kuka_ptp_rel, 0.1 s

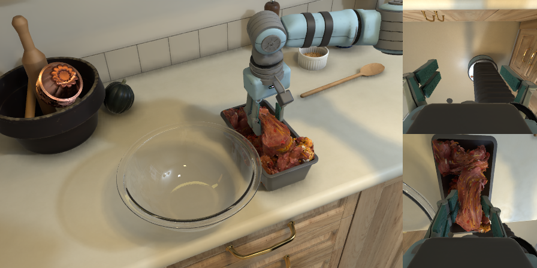R joints 8 75 76 66 -99 76, 278 -603 1023, -11 -11 -99, -99 2 11, 49. L joints 67 0 46 0 -112 0, 552 211 1059, 0 0 -100, 0 -100 0, 120. Torso joints 446. Camera 642 3 1600, -24 -71 -66, -93 37 -6

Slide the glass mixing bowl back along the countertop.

R: PTP_REL {A1 1.85, A2 0.80, A3 0.31, A4 1.13, A5 -1.85, A6 3.56}
L: PTP_REL {A1 0.06, A2 -0.08, A3 -0.12, A4 -0.07, A5 0.05, A6 0.04}
